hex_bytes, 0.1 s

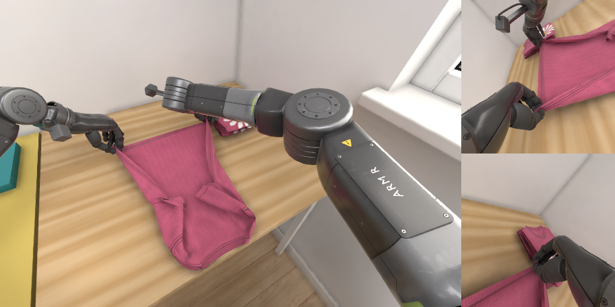R -74 423 552, 7 98 19, 35 -20 91, 0, tips 15 46 122, 22 57 126, 4 55 124, -13 50 122, -27 52 109. L -322 424 400, 0 100 0, -60 0 -80, 0, tips 18 -45 122, 22 -59 126, 5 -57 125, -12 -52 121, -27 -54 110. Base. Camera 479, 2 73 68, 100 -3 0

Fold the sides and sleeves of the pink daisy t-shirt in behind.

7FE8048047F58017F9FFF8008008008008008008008008008008008008008008008008008008028057F2FFF800800800800800800800800800800800800800800800800800800
